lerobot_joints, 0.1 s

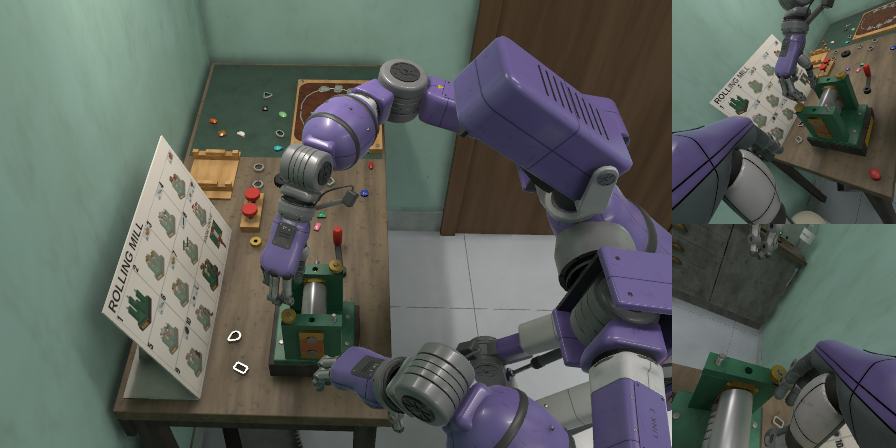R joints 134 21 -92 82 103 -56 -7, 573 63 195, 1 1 -100, 39 92 1, 32, tips 15 22 125, 24 69 125, 6 70 125, -10 40 66. L joints 134 84 -72 113 108 -79 -7, 447 308 273, 0 0 -100, -77 64 0, 96, tips 15 12 123, 21 -106 124, 4 -106 125, -13 -107 122. Torso joints 314. Base. Camera 471 720 1095, 2 -67 -74, -100 -3 -1
{"right_j1.pos": 133.5, "right_j2.pos": 20.9, "right_j3.pos": -91.7, "right_j4.pos": 82.2, "right_j5.pos": 102.9, "right_j6.pos": -55.7, "right_j7.pos": -7.0, "right_grip.pos": 34, "right_thumb_x.pos": 15.1, "right_thumb_y.pos": 22.4, "right_thumb_z.pos": 124.7, "right_index_x.pos": 23.7, "right_index_y.pos": 68.9, "right_index_z.pos": 124.9, "right_middle_x.pos": 6.4, "right_middle_y.pos": 70.5, "right_middle_z.pos": 125.3, "right_ring_x.pos": -9.9, "right_ring_y.pos": 40.0, "right_ring_z.pos": 65.8, "left_j1.pos": 133.6, "left_j2.pos": 83.9, "left_j3.pos": -71.6, "left_j4.pos": 112.7, "left_j5.pos": 107.6, "left_j6.pos": -78.6, "left_j7.pos": -7.2, "left_grip.pos": 100, "left_thumb_x.pos": 15.0, "left_thumb_y.pos": 12.0, "left_thumb_z.pos": 123.1, "left_index_x.pos": 21.1, "left_index_y.pos": -105.7, "left_index_z.pos": 124.2, "left_middle_x.pos": 4.0, "left_middle_y.pos": -106.2, "left_middle_z.pos": 125.3, "left_ring_x.pos": -12.5, "left_ring_y.pos": -106.9, "left_ring_z.pos": 121.5, "t1.pos": 313.9, "forward.pos": 0.0, "left.pos": 0.0, "turn_left.pos": 0.0}

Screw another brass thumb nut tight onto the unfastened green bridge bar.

{"right_j1.pos": 134.3, "right_j2.pos": 20.7, "right_j3.pos": -92.2, "right_j4.pos": 85.8, "right_j5.pos": 101.1, "right_j6.pos": -54.9, "right_j7.pos": -2.6, "right_grip.pos": 33, "right_thumb_x.pos": 15.2, "right_thumb_y.pos": 22.5, "right_thumb_z.pos": 124.7, "right_index_x.pos": 23.6, "right_index_y.pos": 70.3, "right_index_z.pos": 125.1, "right_middle_x.pos": 6.4, "right_middle_y.pos": 70.7, "right_middle_z.pos": 125.4, "right_ring_x.pos": -9.8, "right_ring_y.pos": 40.0, "right_ring_z.pos": 65.9, "left_j1.pos": 133.6, "left_j2.pos": 83.8, "left_j3.pos": -71.6, "left_j4.pos": 112.8, "left_j5.pos": 107.5, "left_j6.pos": -78.7, "left_j7.pos": -7.0, "left_grip.pos": 100, "left_thumb_x.pos": 15.0, "left_thumb_y.pos": 12.0, "left_thumb_z.pos": 123.1, "left_index_x.pos": 21.1, "left_index_y.pos": -105.7, "left_index_z.pos": 124.2, "left_middle_x.pos": 4.0, "left_middle_y.pos": -106.2, "left_middle_z.pos": 125.3, "left_ring_x.pos": -12.5, "left_ring_y.pos": -106.9, "left_ring_z.pos": 121.5, "t1.pos": 313.9, "forward.pos": 0.0, "left.pos": 0.0, "turn_left.pos": 0.0}
